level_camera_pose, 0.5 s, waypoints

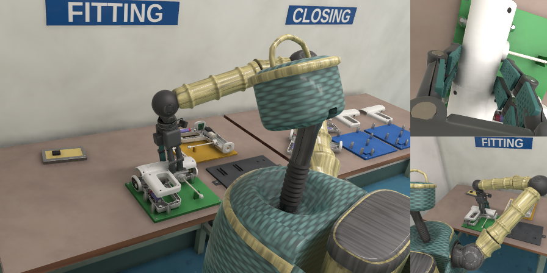R -30 711 1216, 16 98 11, 53 1 -85, 58. Camera 791, 5 44 90, 99 -12 0
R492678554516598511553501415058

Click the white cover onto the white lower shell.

R493681554517598511551501414057
